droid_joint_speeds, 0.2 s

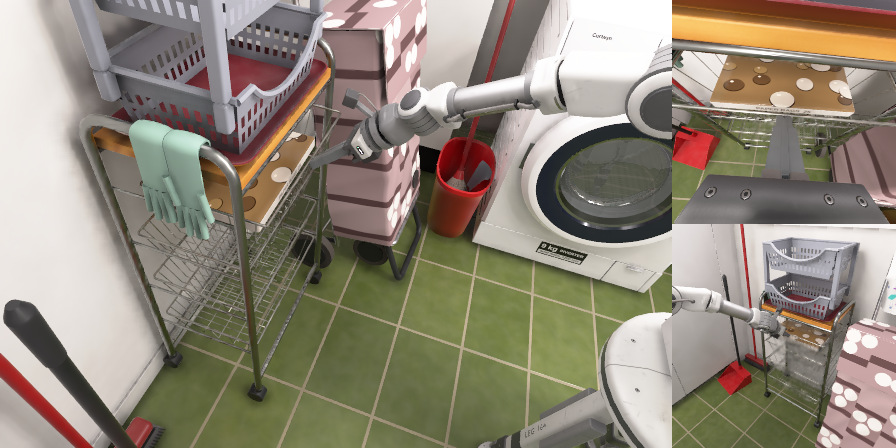R joints 10 51 -9 74 65 18 110, 777 -158 702, 74 1 -68, 1 -100 0, 0. Torso joints 16. Camera 546 506 1258, 18 -67 -72, -94 -33 8

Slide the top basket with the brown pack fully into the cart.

[-0.21, 0.42, -0.41, -0.75, -0.24, 0.31, 0.65, 1.00, 0.000]
